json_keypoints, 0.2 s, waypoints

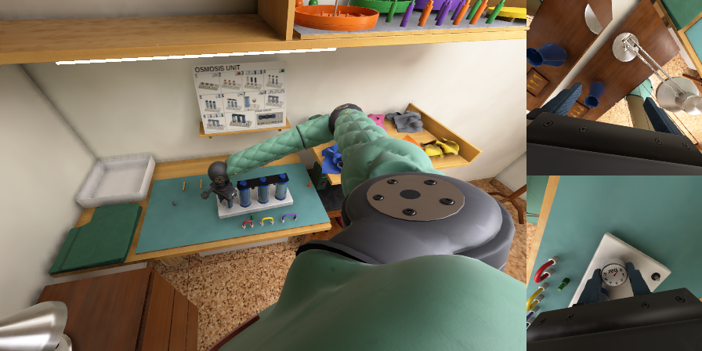R 638 -299 74, 1 -1 -100, 97 24 0, 43. L 470 496 514, 0 0 -100, 0 -100 0, 110. Base. Head -43 46. Camera 119 -53 840, 50 -47 -73, -68 -73 0
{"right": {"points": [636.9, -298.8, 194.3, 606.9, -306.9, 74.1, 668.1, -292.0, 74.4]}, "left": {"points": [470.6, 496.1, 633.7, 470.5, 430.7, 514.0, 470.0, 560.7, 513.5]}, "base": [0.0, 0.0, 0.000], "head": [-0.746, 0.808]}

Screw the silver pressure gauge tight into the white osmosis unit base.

{"right": {"points": [637.4, -299.9, 194.3, 609.1, -308.1, 74.4, 665.3, -291.9, 74.3]}, "left": {"points": [470.7, 496.3, 633.3, 470.5, 430.8, 513.5, 470.1, 560.8, 513.1]}, "head": [-0.744, 0.807]}
